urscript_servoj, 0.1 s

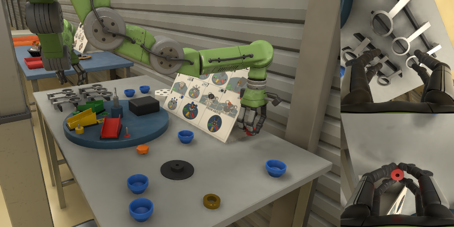R joints 16 20 32 41 143 114 -63, 581 -337 71, 0 0 -100, -98 -18 0, 3, tips 19 -9 145, 18 10 145, -18 10 145, -18 -9 145. L joints 70 -28 46 93 123 144 12, 185 482 103, 0 0 -100, -75 66 0, 72, tips 18 44 146, 18 -44 147, -18 -44 146, -18 44 147. Torso joints 791. Base. Camera -105 -919 489, 49 78 -39, 85 -53 0
servoj([0.2714, 0.3461, 0.5567, 0.7213, 2.4895, 1.9824, -1.1017]) # right
rq_move(250) # right
set_thumb([0.019, -0.009, 0.145]) # right
set_index([0.018, 0.010, 0.145]) # right
set_middle([-0.018, 0.010, 0.145]) # right
set_ring([-0.018, -0.009, 0.145]) # right
servoj([1.2232, -0.4959, 0.7998, 1.6295, 2.1464, 2.5114, 0.2021]) # left
rq_move(110) # left
set_thumb([0.018, 0.044, 0.146]) # left
set_index([0.018, -0.044, 0.147]) # left
set_middle([-0.018, -0.044, 0.146]) # left
set_ring([-0.018, 0.044, 0.147]) # left
set_torso([0.791])
set_base([0.000, 0.000, 0.0000])

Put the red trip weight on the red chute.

servoj([0.2591, 0.2193, 0.7298, 0.7924, 2.3889, 2.1611, -1.2250]) # right
rq_move(255) # right
set_thumb([0.018, -0.005, 0.144]) # right
set_index([0.018, 0.004, 0.143]) # right
set_middle([-0.018, 0.004, 0.143]) # right
set_ring([-0.018, -0.004, 0.143]) # right
servoj([1.2251, -0.4959, 0.7998, 1.6293, 2.1473, 2.5111, 0.2005]) # left
set_thumb([0.018, 0.045, 0.146]) # left
set_index([0.018, -0.043, 0.147]) # left
set_middle([-0.018, -0.045, 0.146]) # left
set_ring([-0.018, 0.045, 0.147]) # left
set_base([0.000, 0.000, 0.0001])
